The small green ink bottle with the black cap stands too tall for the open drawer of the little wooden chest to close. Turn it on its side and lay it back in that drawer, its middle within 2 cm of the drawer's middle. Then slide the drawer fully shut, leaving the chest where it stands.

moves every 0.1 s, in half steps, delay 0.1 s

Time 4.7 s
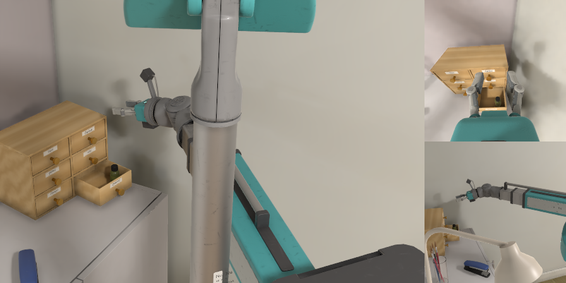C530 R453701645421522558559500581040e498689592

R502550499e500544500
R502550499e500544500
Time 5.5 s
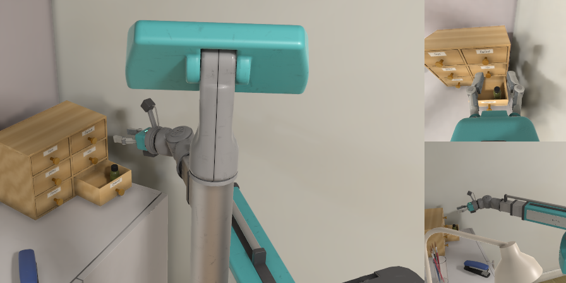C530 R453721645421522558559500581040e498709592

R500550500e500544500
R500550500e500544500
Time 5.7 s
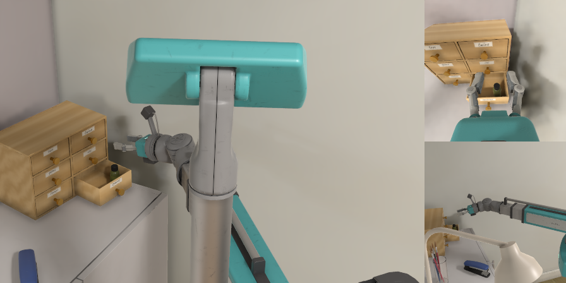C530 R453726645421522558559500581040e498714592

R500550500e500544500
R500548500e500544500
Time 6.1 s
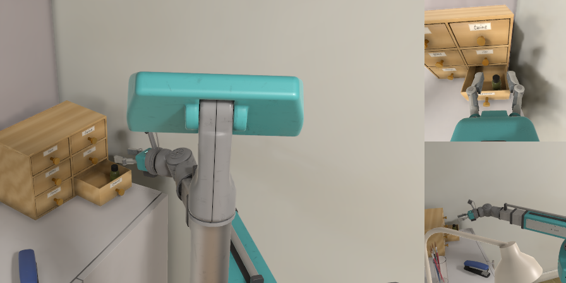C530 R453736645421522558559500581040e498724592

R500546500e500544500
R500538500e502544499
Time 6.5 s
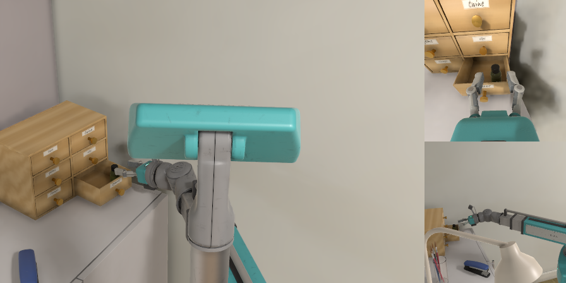C530 R453745645421520558559500581040e498734592

Re500506500
hold
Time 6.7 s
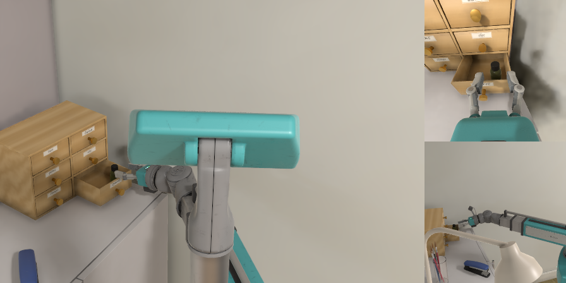C530 R453746645421520558559500581040e498736592

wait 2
R492502506
R482504514499500498500
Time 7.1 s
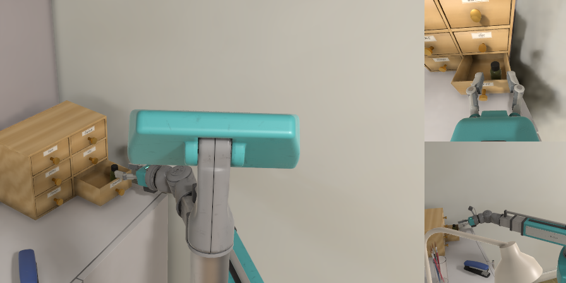C530 R453746645421520558559500581040e498736592

R473506521
R469506523499500498494
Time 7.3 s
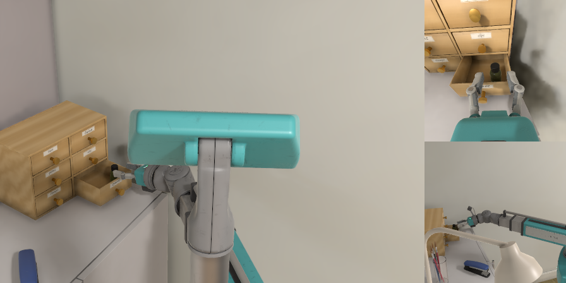C530 R451746646421521558559500581040e496736594

R475504517
R487502509499500498500
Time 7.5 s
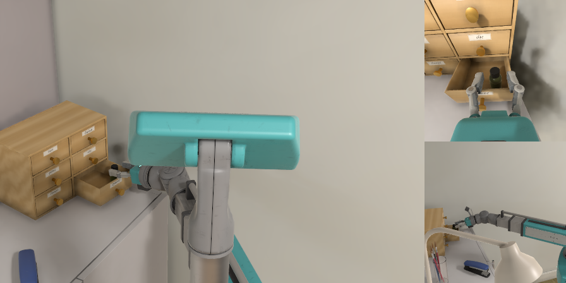C530 R448747649421522558559500581039e493736597

hold
R498500501
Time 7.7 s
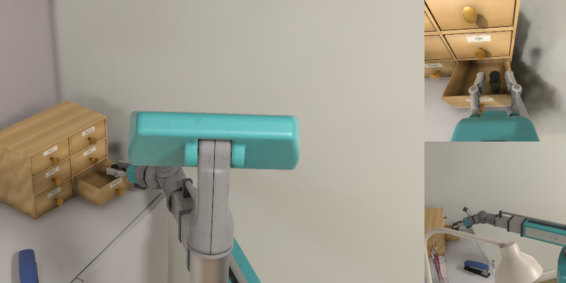C530 R446747650421522558559500581034e492736598

R500498500500500500477
hold
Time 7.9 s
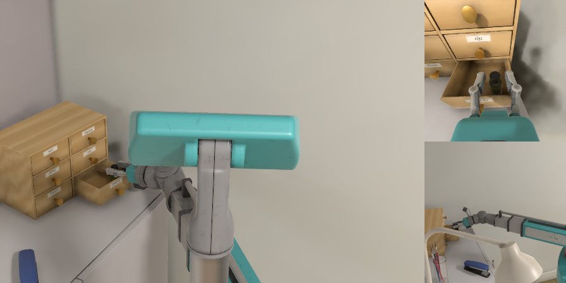C530 R446747650421522558559500581034e492736598

hold
hold
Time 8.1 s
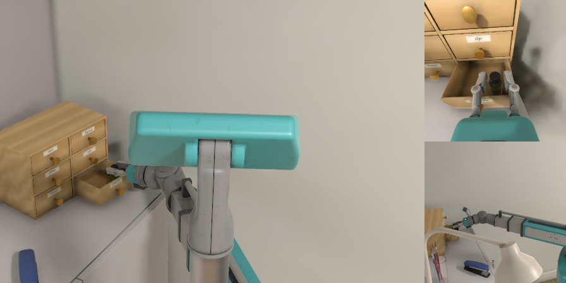C530 R446747650421522558559500581025e492736598

R500500500
hold
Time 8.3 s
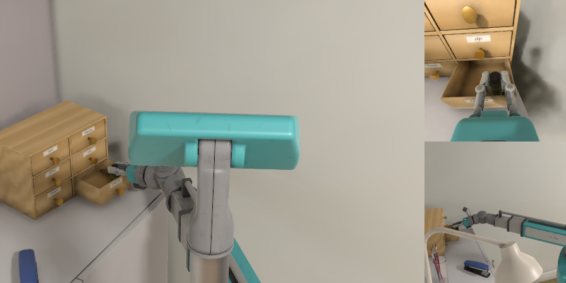C530 R446747650421522558559500581017e492736598

hold
R500500500500500500490
hold
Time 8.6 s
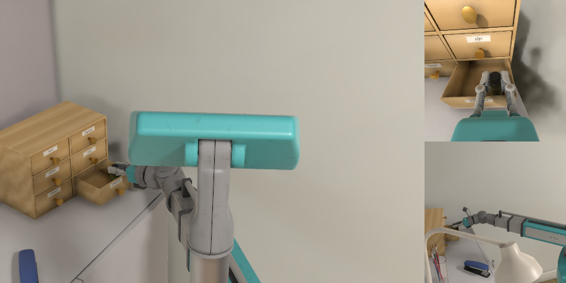C530 R446747650421522558559500581017e492736598

hold
hold
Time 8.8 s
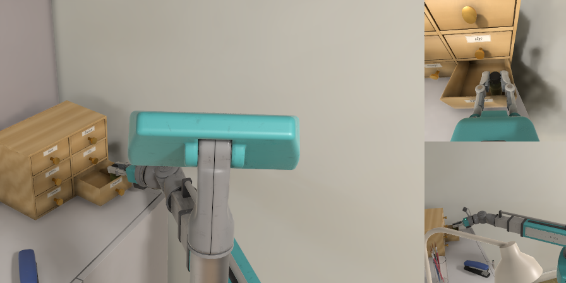C530 R446747650421522558559500581017e492736598

hold
R500496500
R500484500e501484502
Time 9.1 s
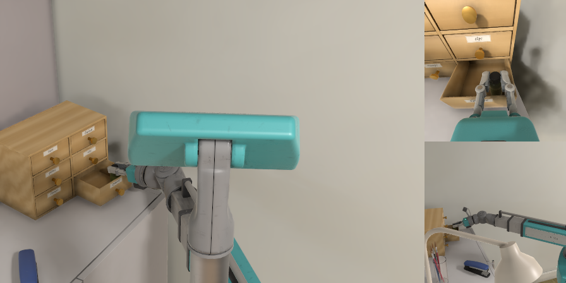C530 R446747650421522558559500581017e492736598

R500468500e501468502
R500454500e500460500
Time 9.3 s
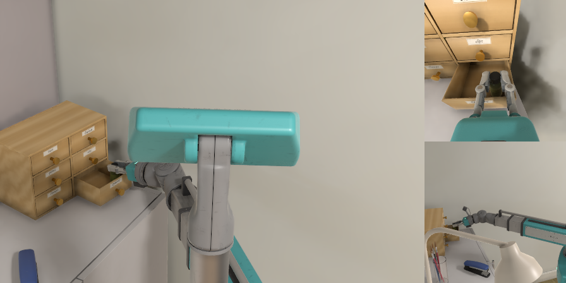C530 R446745650421522558559500581017e492735598

R500444500e502454499
R499444498e502456499
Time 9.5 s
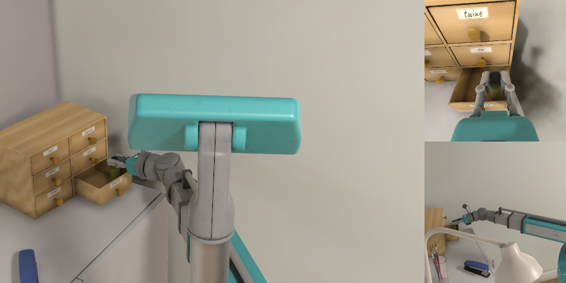C530 R446740650421522558559500581017e492731598

R500448500e502456499
R500448500e501456502
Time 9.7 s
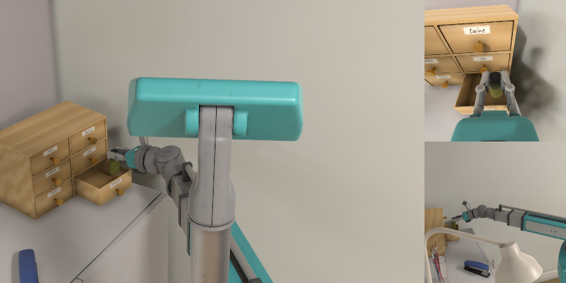C530 R446735650421521558559500581017e492726598

R500450500e501456502
R502452499e500456500
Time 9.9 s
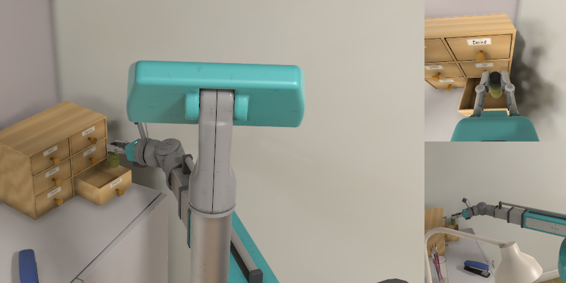C530 R446729650421521558559500581017e492721598

R500458500e501456502
R500472500e499468503
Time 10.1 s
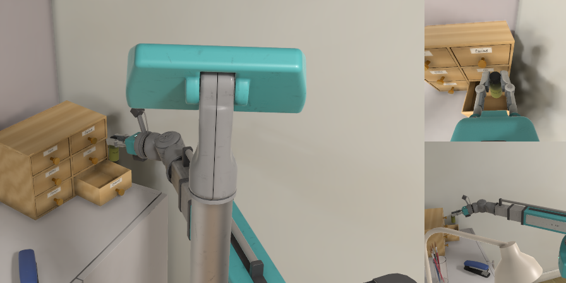C530 R446725650421521558559500581017e492715598

hold
hold
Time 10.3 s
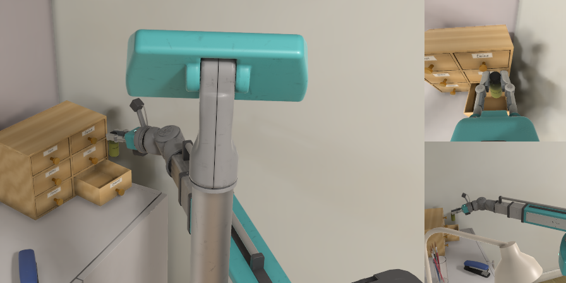C530 R446722650421522558559500581017e492711598

hold
hold
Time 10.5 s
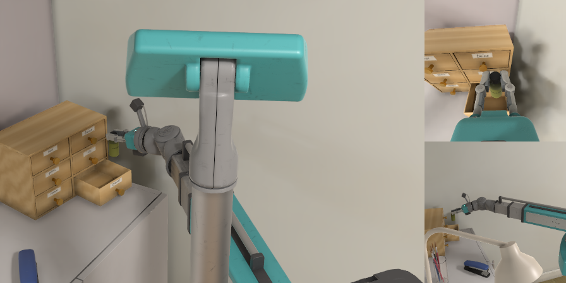C530 R446722650421522558559500581017e492711598

R495506496503494494500
R491512491508486485500
R486522487516474474500
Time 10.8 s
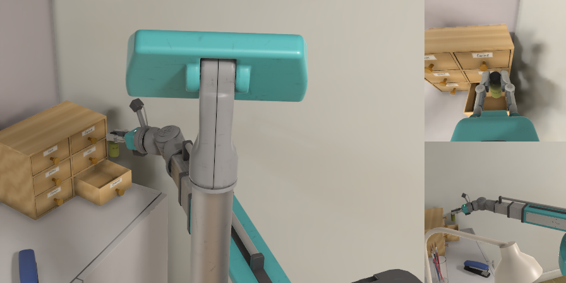C530 R446723650421523557558498582017e492711598

R481530481522464464500
R480536479526456459500
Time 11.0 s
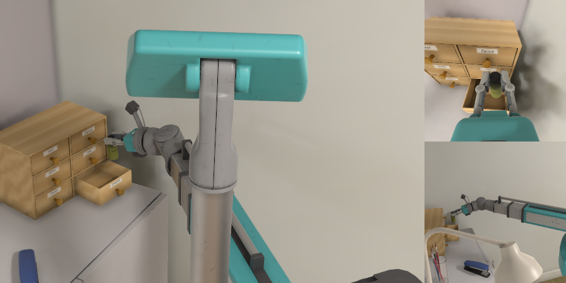C530 R444725648418528551550489586017e491711600

R477540478528452458500
R478540480529450460500
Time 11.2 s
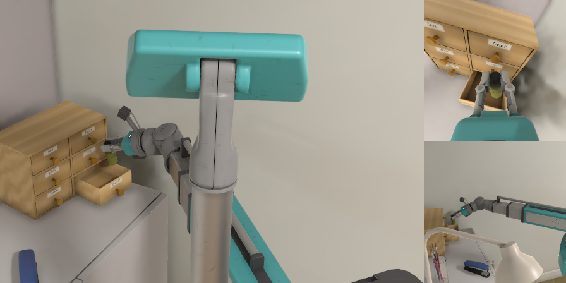C530 R442729646416535541533474591017e490711602

R478540480528450463500
R480540483528448463500
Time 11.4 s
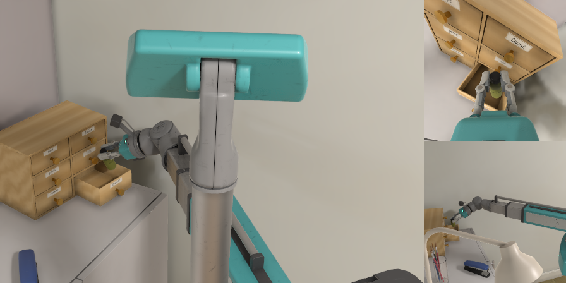C530 R439733644415544530511460591017e488711605

R482540487531448464500
R485536492532448465500
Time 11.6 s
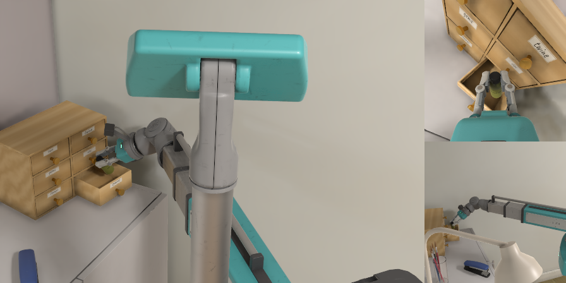C530 R437737642417553519488451586017e485711609

R488534495531448468500
R490534498532448470500
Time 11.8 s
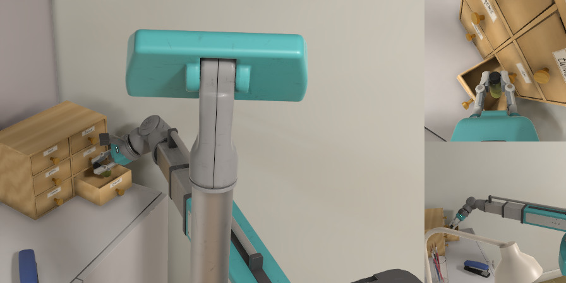C530 R435741641422562510465444575017e482711612

R490534503533446472500
R494532505534446473500
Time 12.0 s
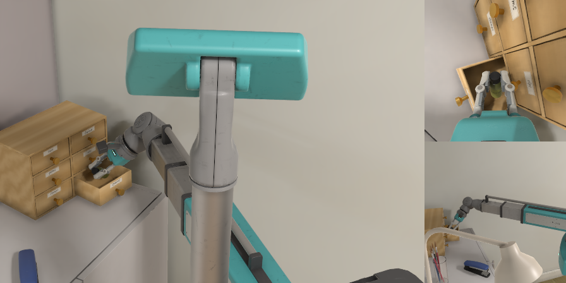C530 R434745641428570503446441560017e478711616

R497530508536448474500
R500526509537448476500
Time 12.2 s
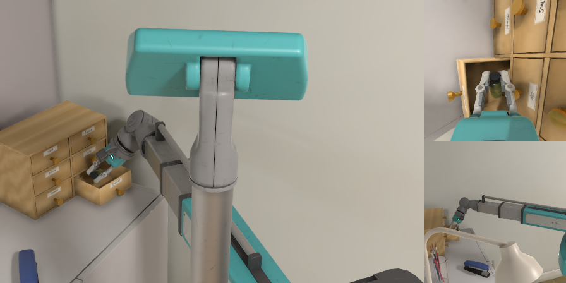C530 R433749641436576498429441540017e474711619

R503522510538448478500
R507520510539448480500
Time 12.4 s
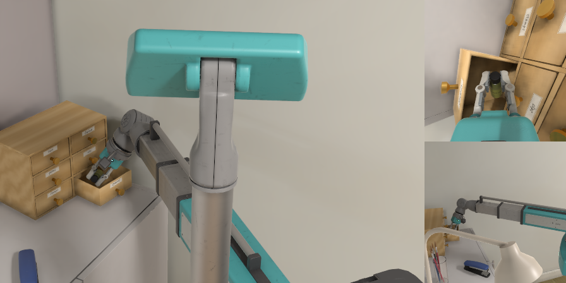C530 R433751642443582497419444517017e470711620

R511518508539448480500
R513516507539448480500
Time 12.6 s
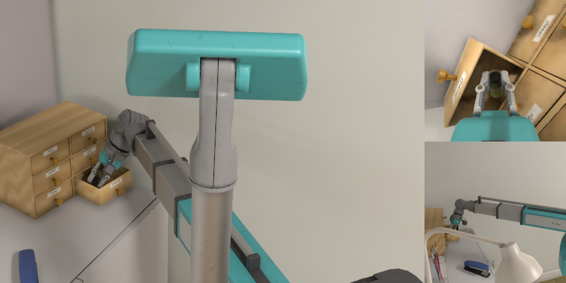C530 R434754643450587499414450493017e468711620

R514514506538448478500
R515510503536448479500
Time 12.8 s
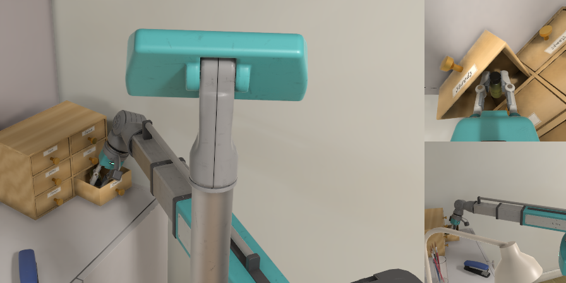C530 R436755644457590503414460469017e466711620

R517508502534450478500
R518506500529454478500
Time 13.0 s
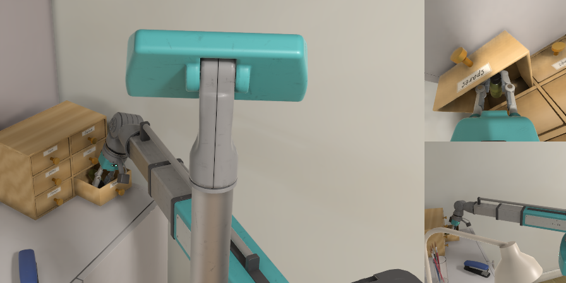C530 R437757644463593507419472448017e465711618

R516506501523460479500
R513506500516468478500
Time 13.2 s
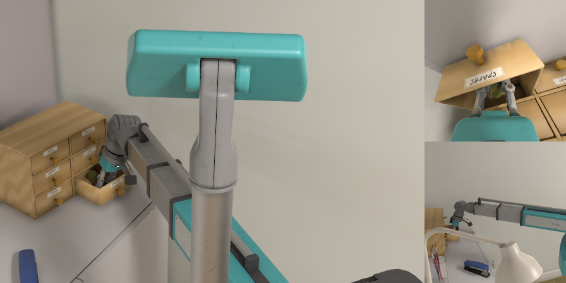C530 R439758644469594512428485432017e464711616

R509506500508476480500
R504504500502486486500
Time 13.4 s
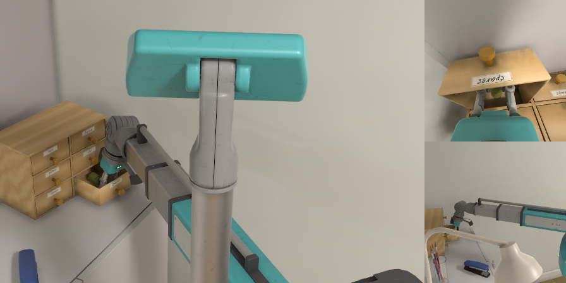C530 R441758645475596514436495423017e463711615

R503502501500494491500
R502500499498500496500
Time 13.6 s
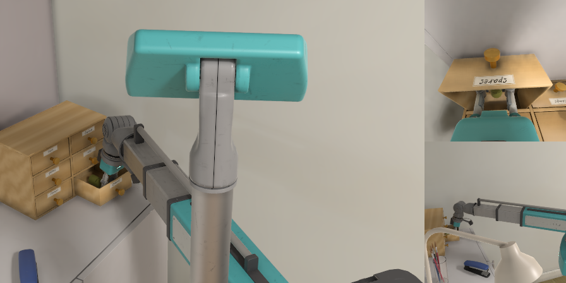C530 R441759645480597514441499419017e462711615

hold
hold
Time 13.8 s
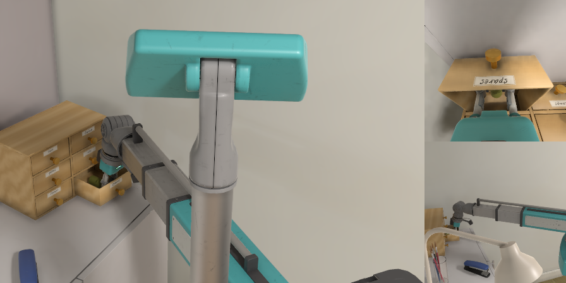C530 R441759645481597513441500419017e461711615

hold
R500500500500500500521
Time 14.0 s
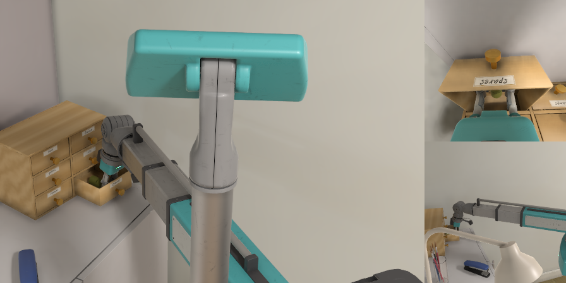C530 R441759644481597513441500419017e461711616

hold
hold
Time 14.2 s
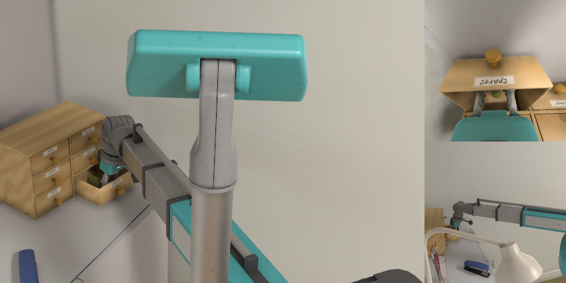C530 R441759644481597513441500419020e461711616

hold
hold
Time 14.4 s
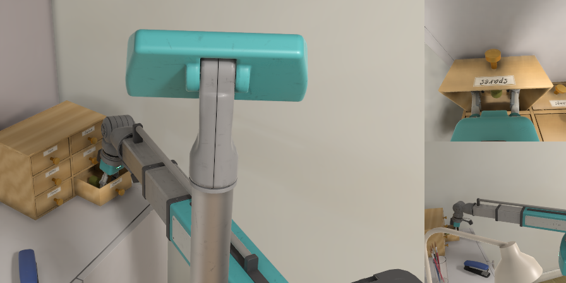C530 R441759644481597513441500419034e461711616

hold
R498498501504500503500
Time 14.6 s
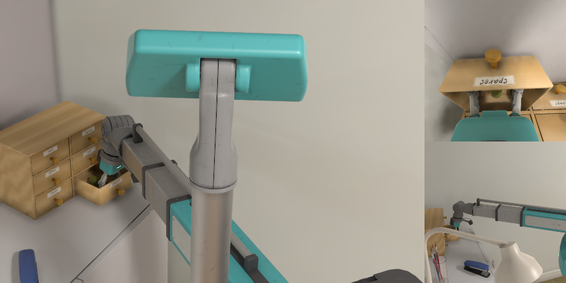C530 R441759644481597513441500419038e461711616

R498494501506500508500
R496488502513498520500
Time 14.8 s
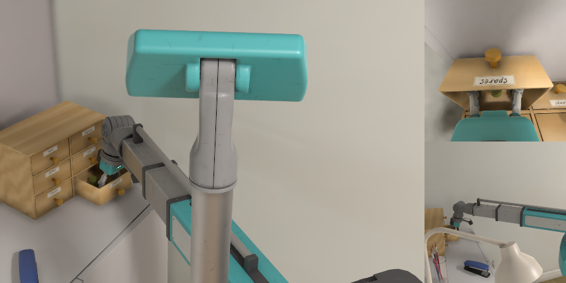C530 R441759645480597515441500419038e461711615

R493476504522498534500
R496462500528500542497
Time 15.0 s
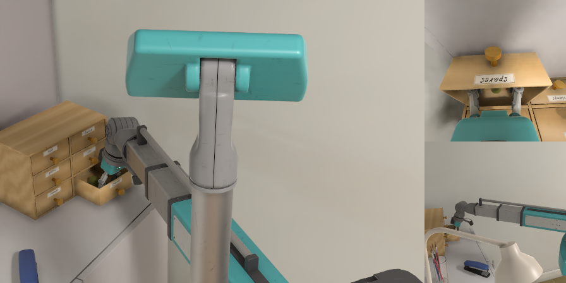C530 R441757645471594520442499419038e464711613

R505450493533502546500
R526446480531504542472
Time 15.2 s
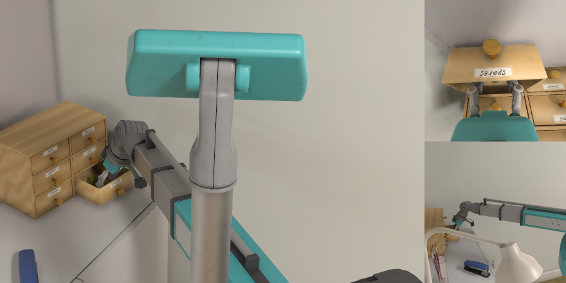C530 R440753645457585530442499419036e469711609

R549456463526504532500
R560486455509502509468
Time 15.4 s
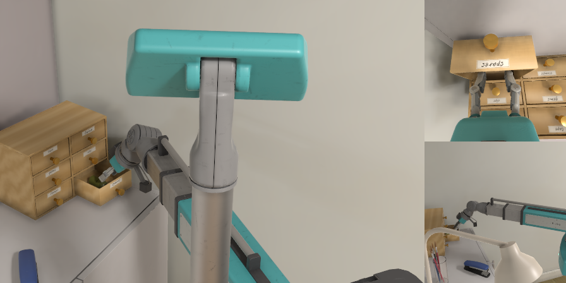C530 R444747642446574540440499420029e477711602

R557526459488500481500
R542548473474498464500
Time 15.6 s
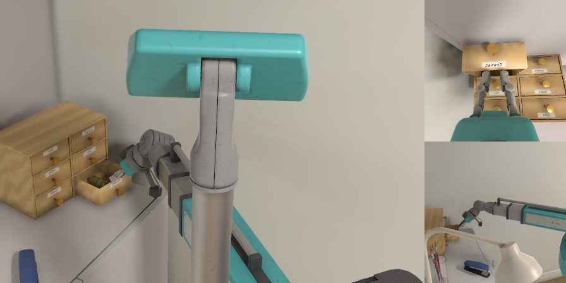C530 R450747637446574541440500420013e485711595

R527546486471498461500
R515532494476498467500
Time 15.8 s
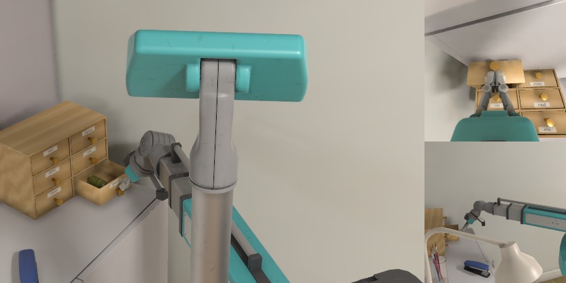C530 R454753635457584532441500419000e485712595

R506520499484500479500
R502510499492500489500
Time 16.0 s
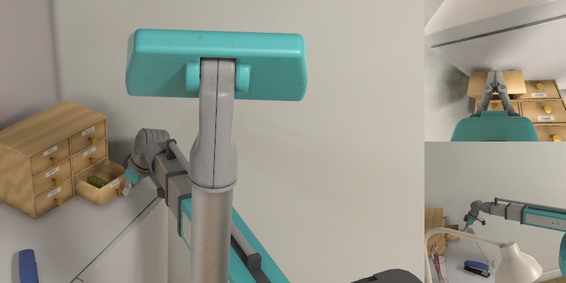C530 R456755634466590525441500419000e482711598

hold
hold
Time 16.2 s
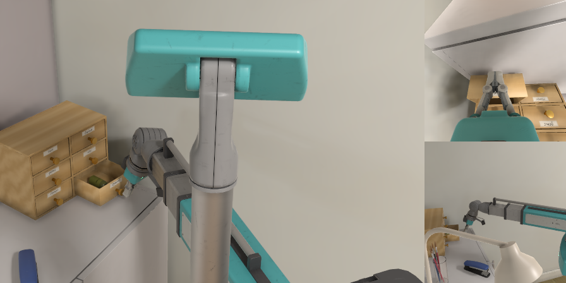C530 R456756634468592523441500419000e480711600

hold
R494500505
R485500510
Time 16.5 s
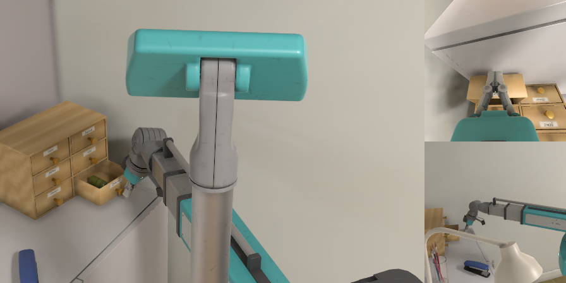C530 R456756634469592523441500419000e480711600

R472500519
R461500529
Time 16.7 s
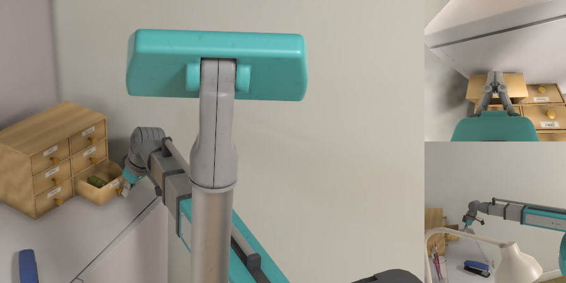C530 R454756635469592523441500419000e479711601

R451500537
R446500539
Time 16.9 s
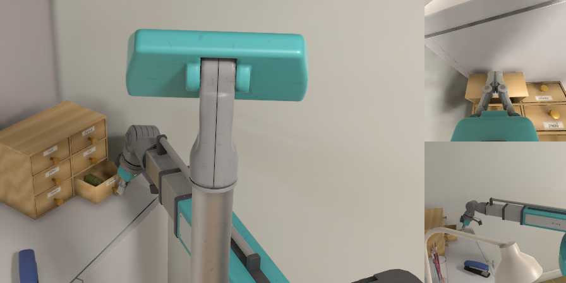C530 R450756638469592523441500419000e475711604

R445500538
R451500535
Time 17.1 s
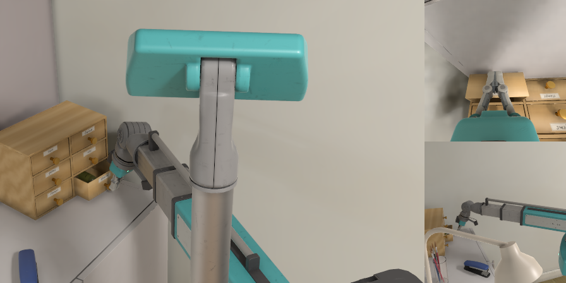C530 R444756642469592523441500419000e470711608

R464500526
R475500517
